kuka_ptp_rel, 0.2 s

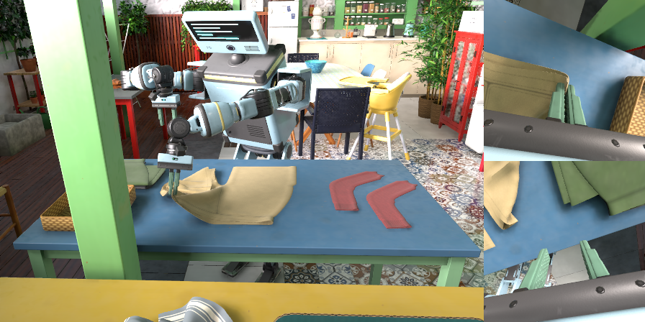R joints 120 48 -77 125 101 -100 58, 394 -187 210, -1 2 -100, 35 -94 -2, 48. L joints 119 7 -106 44 -97 68 -104, 739 130 111, 38 11 -92, 55 -83 12, 3. Torso joints 405. Base. Camera 1543 896 663, -79 -49 -38, -52 85 -2

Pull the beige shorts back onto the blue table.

R: PTP_REL {A1 -0.60, A2 -3.17, A3 -0.82, A4 -2.63, A5 -0.96, A6 1.17, A7 6.35}
L: GRIP(0.0)
